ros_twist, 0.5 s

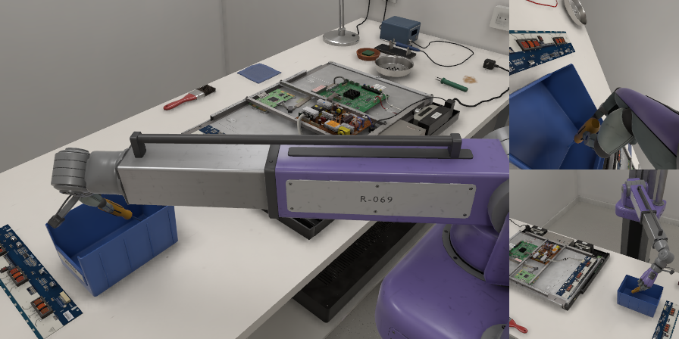R 727 326 948, 0 -46 -89, 100 3 -2, 2, tips 16 30 122, 16 63 122, 7 32 70, -8 29 64, -17 30 57. Camera -45 626 1596, 57 -56 -59, -71 -70 -2

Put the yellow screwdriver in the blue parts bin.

twist: {linear: {x: 0.001, y: 0.073, z: -0.087}, angular: {x: 0.23, y: 0.02, z: -0.03}}
gripper: {position: 0.000}
thumb: {thumb_x: 0.000, thumb_y: 0.000, thumb_z: 0.000}
index: {index_x: 0.000, index_y: 0.000, index_z: 0.000}
middle: {middle_x: 0.000, middle_y: 0.000, middle_z: 0.000}
ring: {ring_x: 0.000, ring_y: 0.000, ring_z: 0.000}
little: {little_x: 0.000, little_y: 0.000, little_z: 0.000}
